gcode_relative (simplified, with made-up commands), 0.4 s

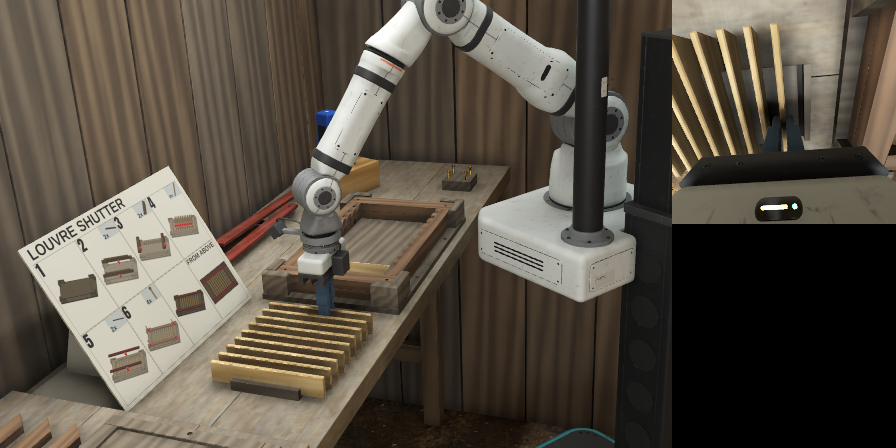R 165 546 40, 0 0 -100, 57 -82 0, 7. Base. Camera -1087 1289 769, 79 -49 -36, -55 -83 -7

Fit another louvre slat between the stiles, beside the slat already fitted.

G91 G1 X0.4 Y-0.6 Z27.8 A0.0 B0.0 C0.0 S0.0
